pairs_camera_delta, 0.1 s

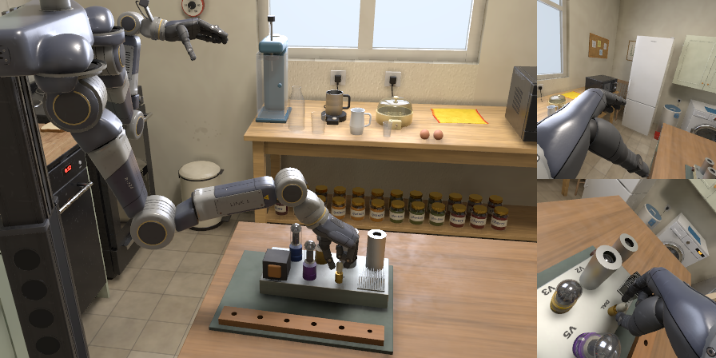R 163 195 1216, 1 91 42, 100 -2 2, 8, tips 15 32 124, 17 65 125, 6 45 69, -10 42 62, -21 41 55. L -171 -379 1500, 68 69 -22, -72 60 -35, 96, tips 15 12 123, 21 -106 124, 4 -106 125, -13 -107 122, -28 -104 102. Base. Camera 797, -2 -91 -42

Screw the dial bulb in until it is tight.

R: position x=+0 y=+0 z=+0 grip=-6 thumb thumb_x=-12 thumb_y=+5 thumb_z=+0 index index_x=+11 index_y=-6 index_z=+0 middle middle_x=+0 middle_y=+0 middle_z=-1 ring ring_x=+0 ring_y=+0 ring_z=-1 little little_x=+0 little_y=+0 little_z=+0 | L: position x=+0 y=+0 z=+0 | base forward=+0 left=+0 turn_left=+0.0
